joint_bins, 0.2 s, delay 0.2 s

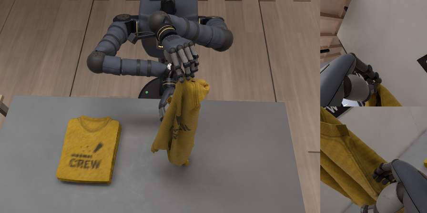R joints 108 14 -98 111 -150 90 -1, 589 62 1162, 73 61 -31, 64 -77 0, 60, tips 15 10 125, 21 84 125, 4 84 125, -12 85 122, -28 87 109. L joints 126 3 -70 59 16 -91 55, 639 70 1531, 78 37 -50, -45 -21 -87, 0, tips 12 -43 123, 24 -52 126, 4 -56 125, -12 -49 122, -28 -50 109. Torso joints 654. Base. Camera 1087 54 2179, -48 -6 -88, -5 100 -4

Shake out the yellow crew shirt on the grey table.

128 128 128 128 128 128 128 159 128 128 128 128 128 128 128 128 128 128 128 128 128 128 128 128 128 128 128 128 128 128 0 128 128 128 128 128 128 128 128 128 128 128 128 128 128 128 128 128 128 128
